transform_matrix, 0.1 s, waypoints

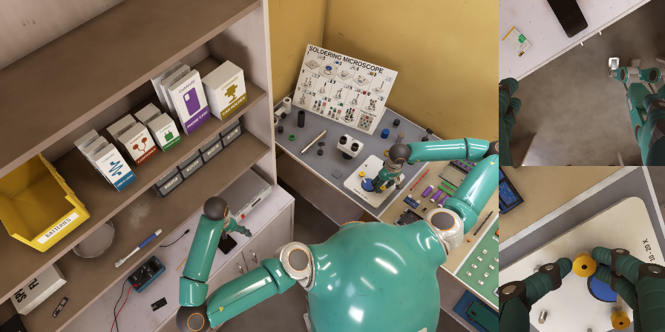R 367 -229 44, -1 2 -100, -11 99 2, 21, tips 0 -19 145, 12 18 146, -12 20 147. L 223 421 205, 0 0 -100, 0 -100 0, 126, tips 0 75 145, 12 -74 147, -12 -74 147. Base. Camera -253 332 1350, 55 -3 -84, -19 -98 -9
right matrix: -0.994 -0.111 -0.014 0.367 -0.111 0.994 0.021 -0.229 0.012 0.022 -1.000 0.044; gripper: 0.021; thumb: 0.000 -0.019 0.145; index: 0.012 0.018 0.146; middle: -0.012 0.020 0.147
left matrix: 1.000 0.000 -0.003 0.223 0.000 -1.000 -0.002 0.421 -0.003 0.002 -1.000 0.205; gripper: 0.126; thumb: 0.000 0.075 0.145; index: 0.012 -0.074 0.147; middle: -0.012 -0.074 0.147
base: 0.000 0.000 0.000

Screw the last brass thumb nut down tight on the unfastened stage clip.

right matrix: -0.564 -0.826 -0.015 0.369 -0.826 0.564 0.013 -0.228 -0.002 0.020 -1.000 0.044; gripper: 0.029; thumb: 0.000 -0.023 0.145; index: 0.012 0.023 0.146; middle: -0.012 0.024 0.147
left matrix: 1.000 0.000 0.000 0.222 0.000 -1.000 0.000 0.421 0.000 0.000 -1.000 0.205
